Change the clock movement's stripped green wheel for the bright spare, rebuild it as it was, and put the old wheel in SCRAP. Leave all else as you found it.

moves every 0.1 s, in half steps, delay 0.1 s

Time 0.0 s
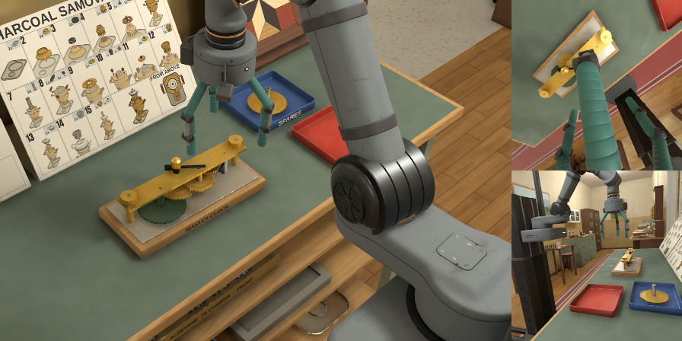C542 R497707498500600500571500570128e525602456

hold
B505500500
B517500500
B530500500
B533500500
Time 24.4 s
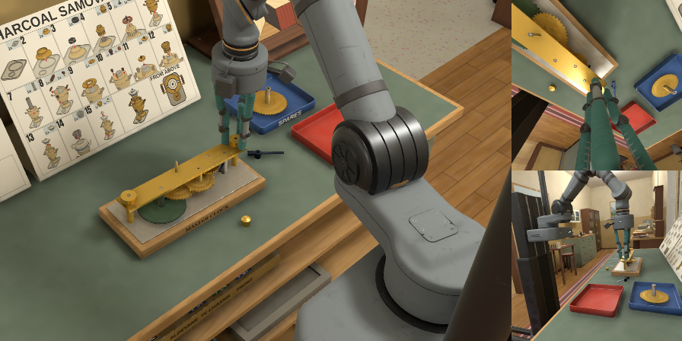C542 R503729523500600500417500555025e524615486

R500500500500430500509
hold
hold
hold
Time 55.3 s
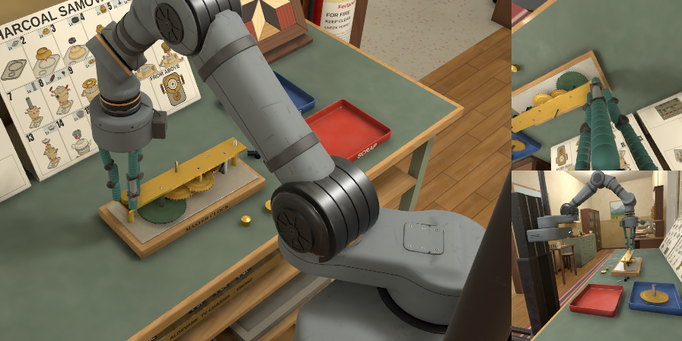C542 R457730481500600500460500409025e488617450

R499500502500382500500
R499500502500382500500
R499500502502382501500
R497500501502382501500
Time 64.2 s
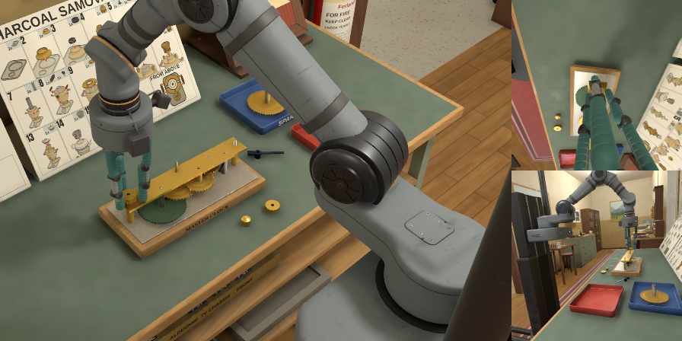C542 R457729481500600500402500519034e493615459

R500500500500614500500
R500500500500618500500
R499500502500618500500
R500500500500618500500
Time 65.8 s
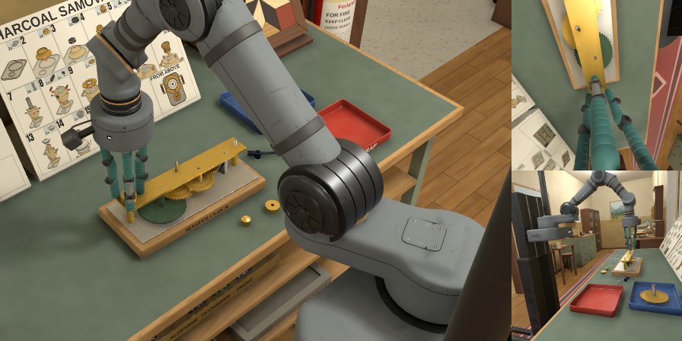C542 R456729481499600500588501452034e489615453

R502502501498618499500
R500502500500618500500
R500500500501618498500
R498498499501618498500
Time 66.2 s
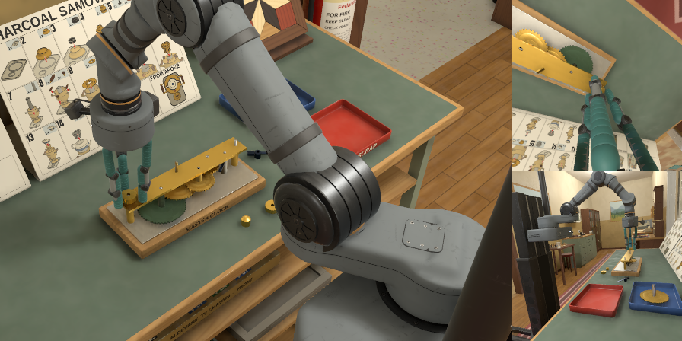C542 R457729481500600500507500400034e489616451

R500500500500616500500
R500500500500608500487
R500500500500568500500
R500500500501524498500
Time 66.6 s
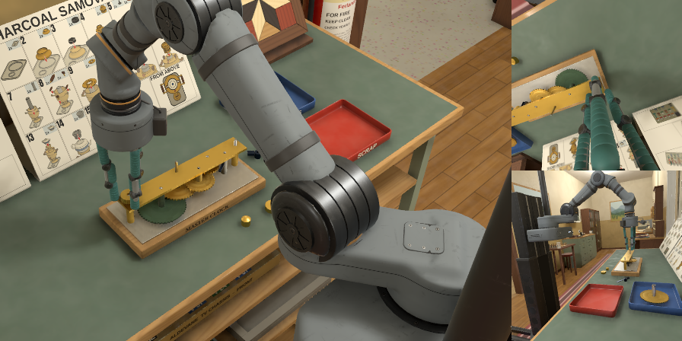C542 R456729482500600500448500415027e488617449

hold
R500500500500500500500
R500500500500500500493
hold
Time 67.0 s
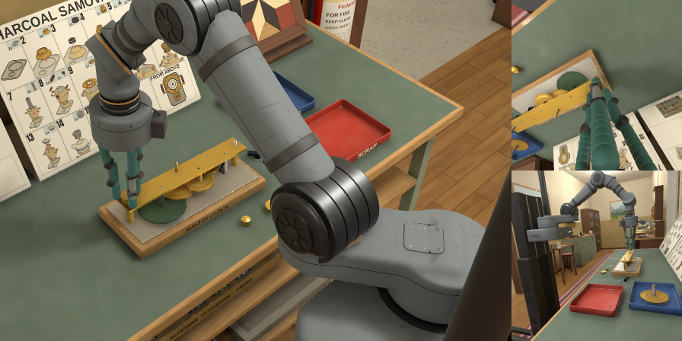C542 R457729482500600500446500416025e488618449

hold
R500500500500450500500
R500500500500400500500
R500500500500384500500
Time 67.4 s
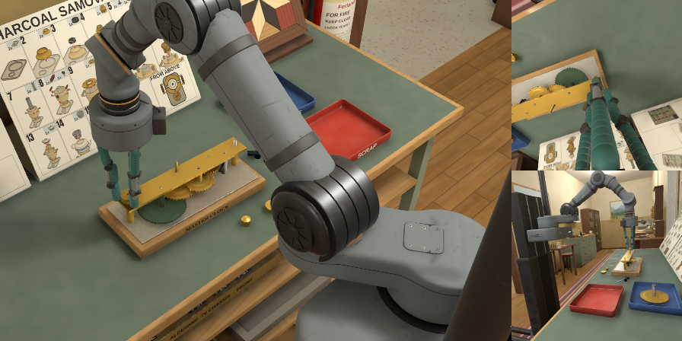C542 R456729482500600500480500402025e488617450

R500500500500384500500
R500500500500382500500
R500500500500382500500
R500500500500382500500
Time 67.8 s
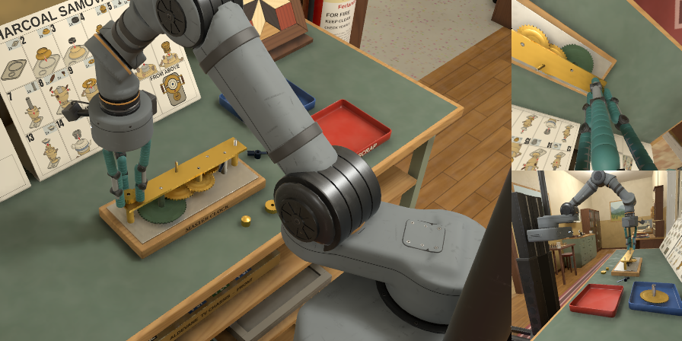C542 R456729481500600500563500423025e489616452

R500500500500382500500
R500500500500382500500
R500500500500382500500
R499500502500382500500
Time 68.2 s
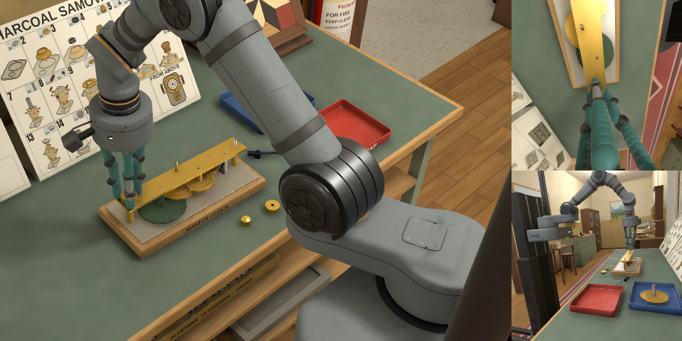C542 R457729481500600500599500511025e489615454

R499500502500382500500
R499500502500382500500
R499500502500382500500
R499500502500382500500
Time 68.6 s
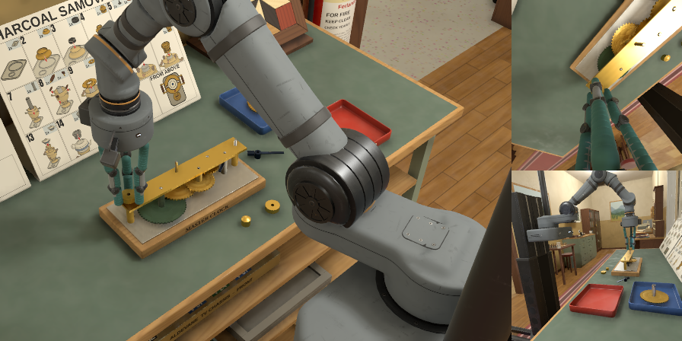C542 R457729481500600500563500578025e490614456

R499500502500382500500
R499500502500382500500
R497500501500382500500
R498500499500382500500
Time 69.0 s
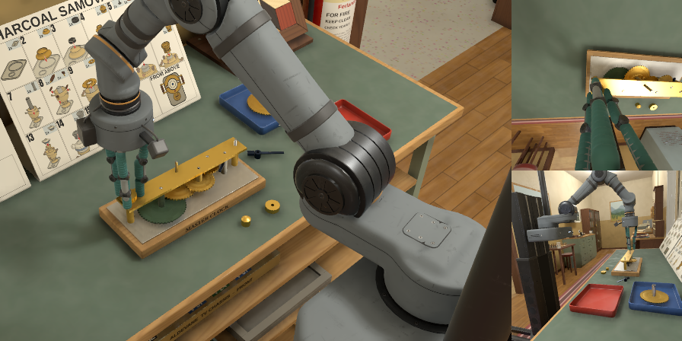C542 R457729482500600500479500598025e492614457

R498500499500382500500
R498500499500382500500
R498500499500382500500
R498500499500382500500
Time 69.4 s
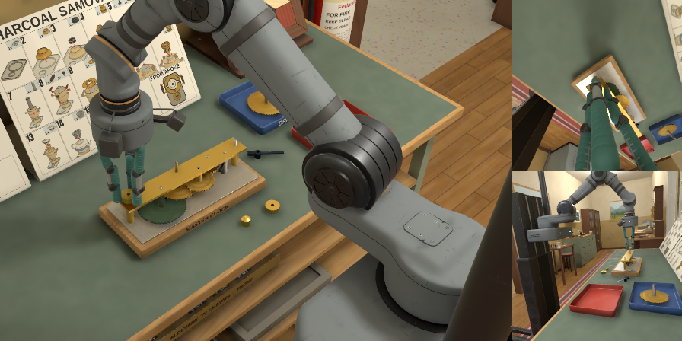C542 R457729482500600500406500535025e493615459

R498500499500390500510
R498500499500432500509
R498500499500476500500
R502502501
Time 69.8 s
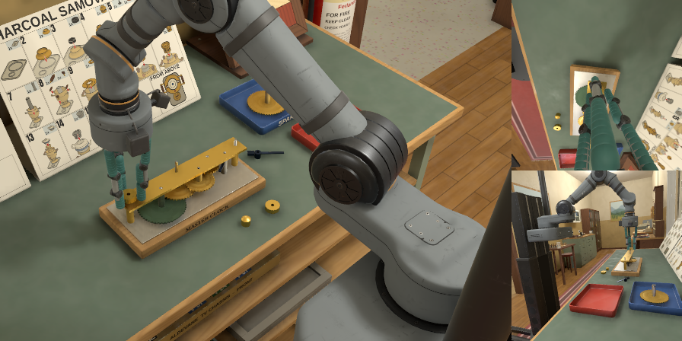C542 R456729481500600500400500494034e493615459

R502502501500508500500
R502500501500550500500
R500500500500594500500
R500500500500614500500
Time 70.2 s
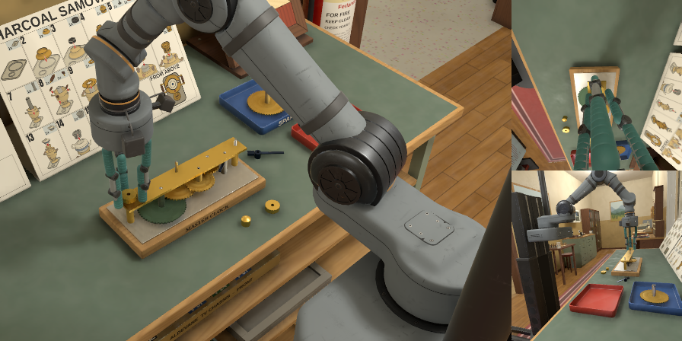C542 R457729482500600500404500529034e493615459

R500500500500618500500
R500500500500618500500
R500500500500618500500
R500500500500618500500
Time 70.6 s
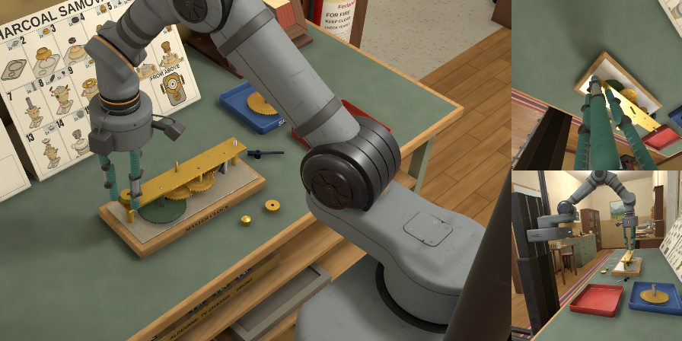C542 R456729482500600500463500593034e492615458

R500500500500618500500
R500500500500618500500
R500500500500618500500
R500500500500618500500
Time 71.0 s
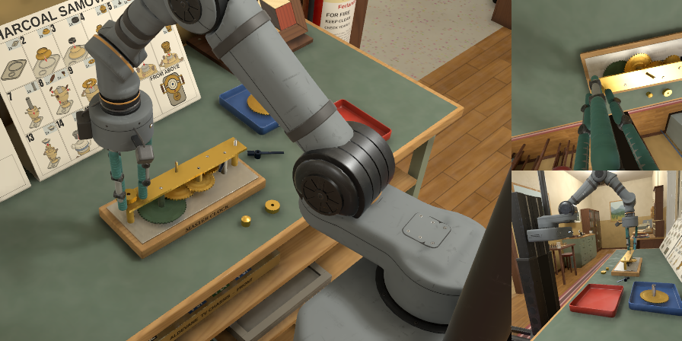C542 R457729482500600500549500587034e491614457

R500500500500618500500
R500500500500618500500
R500500500500618500500
R500500500500618500500
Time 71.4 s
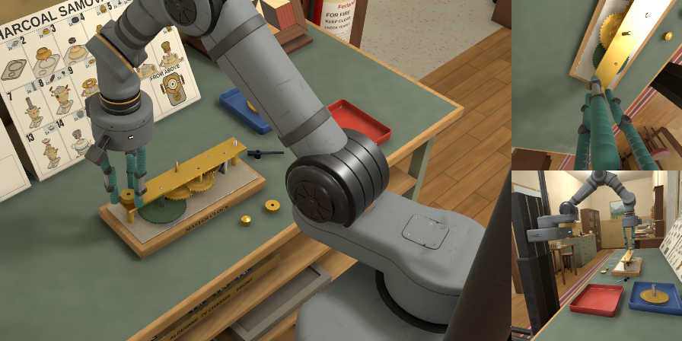C542 R457729482500600500599500517034e490614455

R500500500501618498500
R500498500501616498500
R498498499500616500500
R500500500500618500500
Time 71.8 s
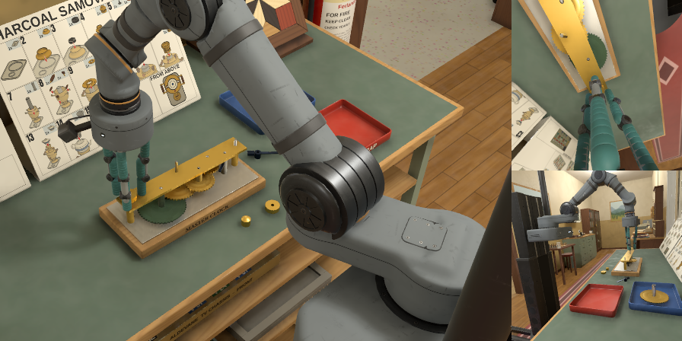C542 R456729481500600500575500434034e489615453

R500502500500618500500
R500500500501618498500e495508482
R500500500501618498500
R501500498500616500500
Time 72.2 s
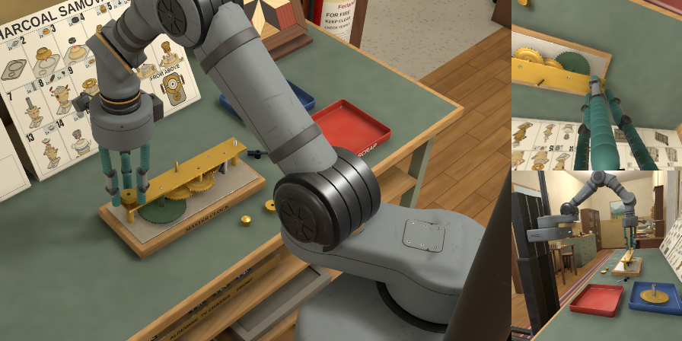C542 R457729481500600500496500400034e489617450

R500500500500608500487
R500500500501568498500
R500500500501524498500
hold
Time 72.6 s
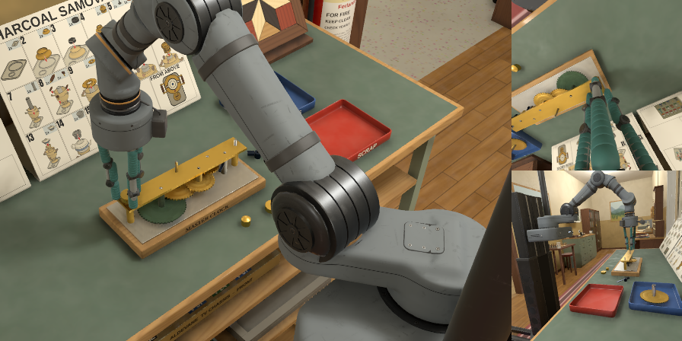C542 R457729481500600500446500416026e488617449

hold
R499500502500500500493
R499500502500492500500
R499500502500450500500
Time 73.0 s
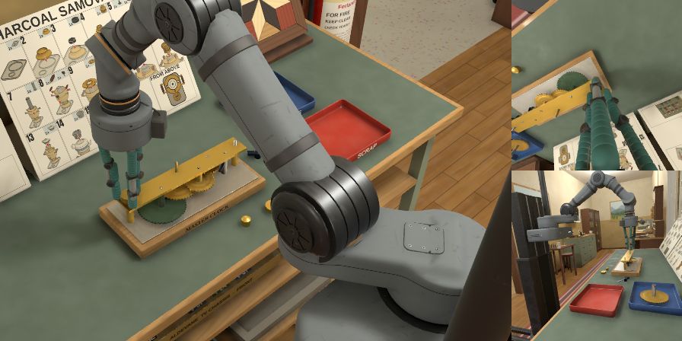C542 R457729481500600500448500415025e488617449

R499500502500406500500
R499500502500386500500
R499500502500382500500
R499500502500380500500
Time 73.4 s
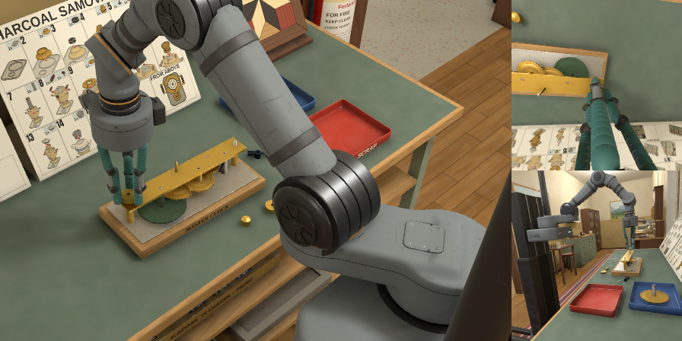C542 R457729481500600500534500406025e489616451

R499500502500382500500
R497500501500382500500
R497500501500382500500
R497500501500380500500
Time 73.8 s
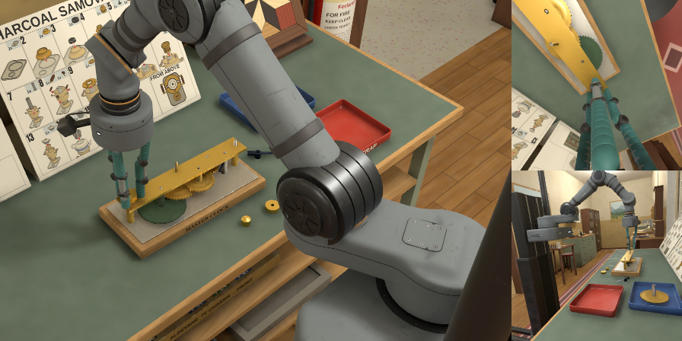C542 R457729482500600500590500457025e489615453

R498500499500382500500
R498500499500382500500
R498500499500382500500
R498500499500382500500
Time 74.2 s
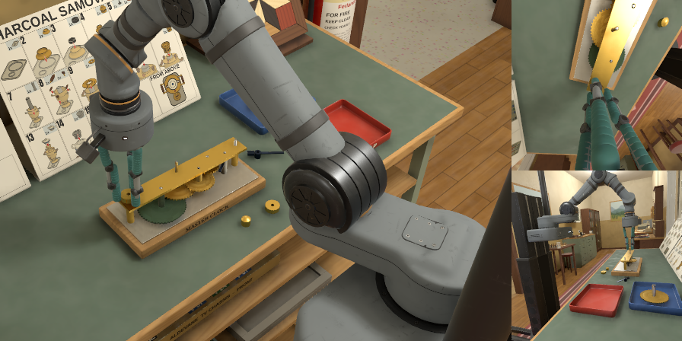C542 R457729482500600500585500553025e490614455

R498500499500382500500
R498500499500382500500
R498500499500382500500
R500500500500382500500
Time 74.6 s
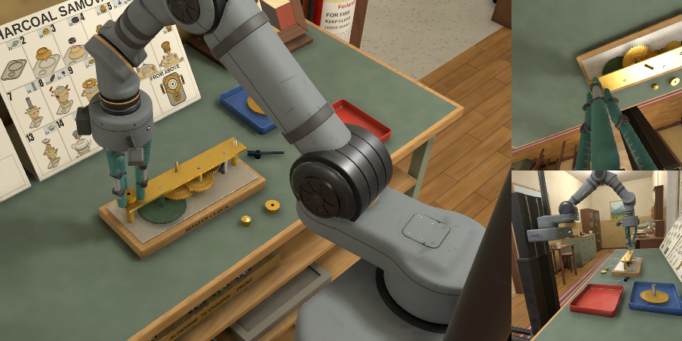C542 R457729482500600500512500599025e491614457

R500500500500382500500
R500500500500382500500
R500500500500382500500
R500500500500382500500
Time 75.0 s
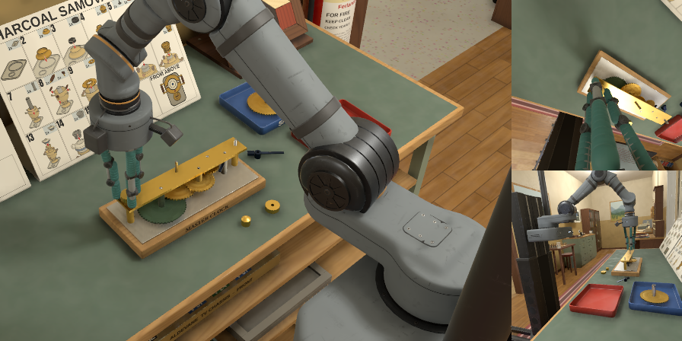C542 R456729481500600500439500579025e492614458

R500500500500382500500
R500500500500382500500
R500500500500392500500
R502496501500432500500
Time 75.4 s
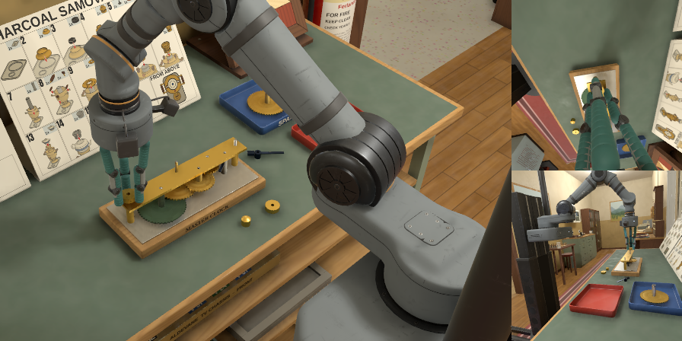C542 R456729481500600500400500504025e494615459

R502494501500476500500
R500496500
hold
hold
R500484500
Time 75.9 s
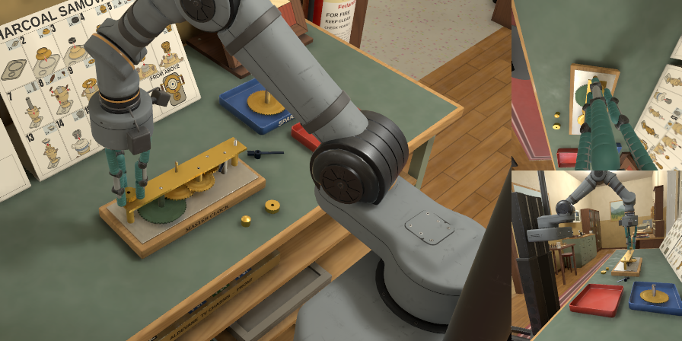C542 R457728482500600500400500494025e494615459

R499468497500506500500
R497460493500532500500
R496464485500558500500
R487492465500568500500
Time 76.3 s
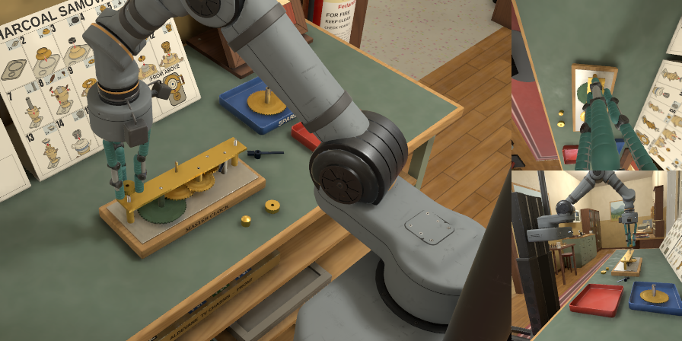C542 R456721480500600500401500517025e496610456

R479524445500568500500
R474552435500568500500
R472568433500570500500
R477576444500570500500
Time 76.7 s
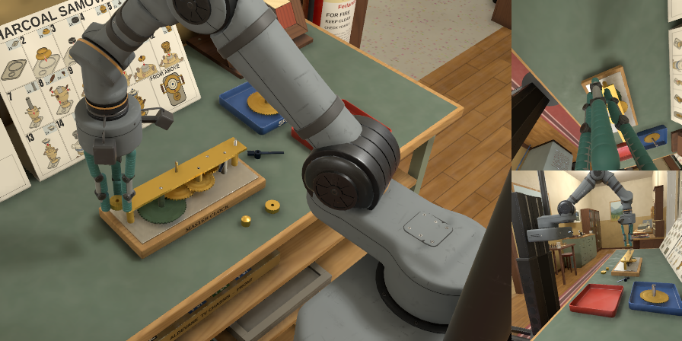C542 R451730467500600500423500564025e488614449

R483578457500568500500
R491570474499570502500
R494556487499568502500
R499538494499560502500
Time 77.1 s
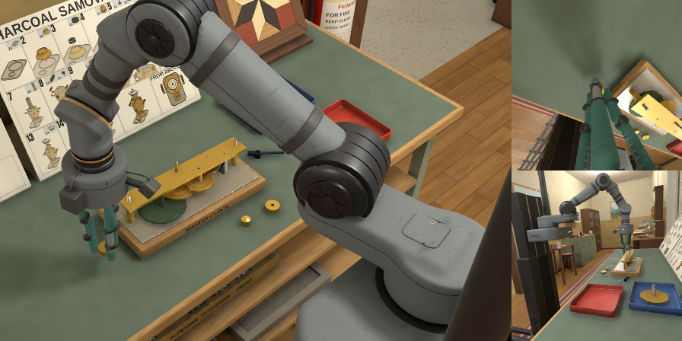C542 R448744460501600500459500591025e479623447

R498526499502548501500
R500518500502528501500
R500514500
hold
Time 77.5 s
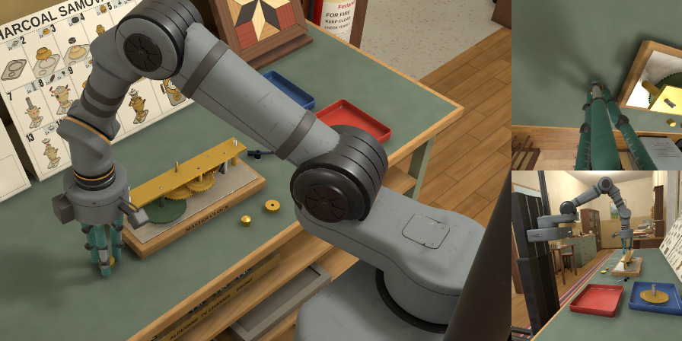C542 R448750460500600500487500599025e477626447

hold
R500500500500500500516
hold
hold
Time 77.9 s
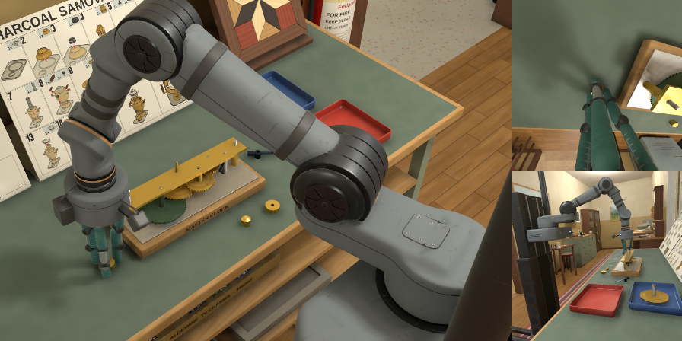C542 R448750460500600500487500599030e477626447

R500496500
R500486500
R500470500
R502450501500504500500
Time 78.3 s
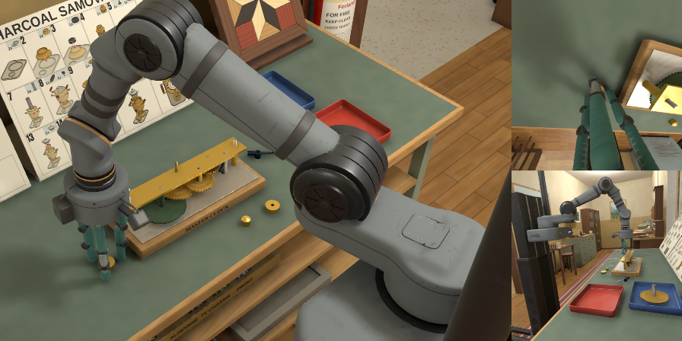C542 R448748460500600500487500599042e478624447

R503432502500510500534
R513420516500514500500
R526420529498514499500
R540432548498514499500
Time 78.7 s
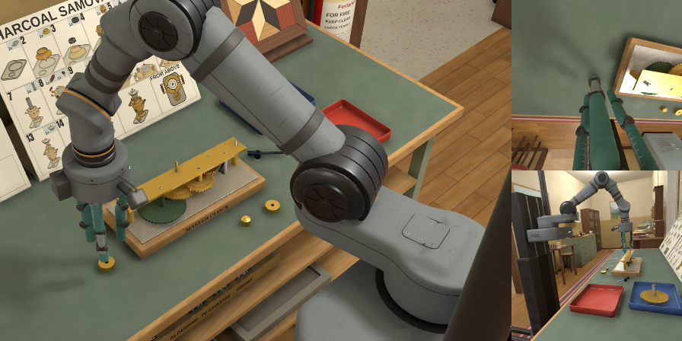C542 R451731463499600500496500600055e487612446

R550448562498516499500
R557464569499516497500
R561476572501514498500
R561484574500514500500
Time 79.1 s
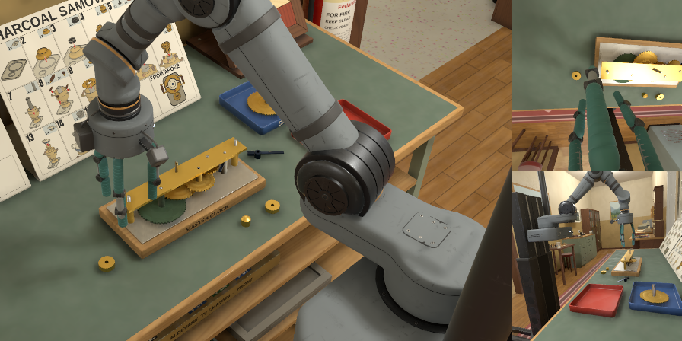C542 R463722478500600500507500600076e498607454

R563492575498516499500
R559498573500516500500
R553502564501516498500
R544502553501516498500
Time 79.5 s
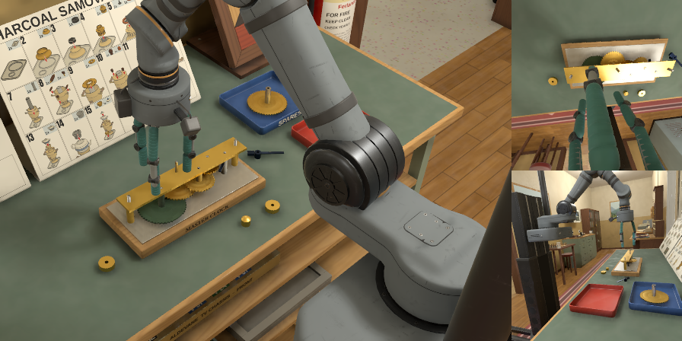C542 R474721491499600500517500599076e506606463

R536504543500514500500
R525504531500514500500
R516502520501514498500
R507502507501508498500
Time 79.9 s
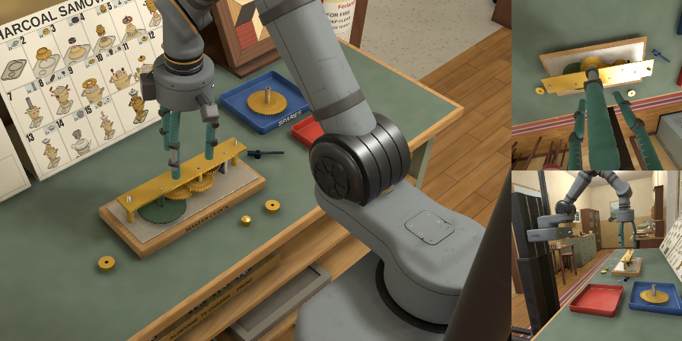C542 R481721500500600500528500596076e510607468

hold
R500500500
hold
R498502499
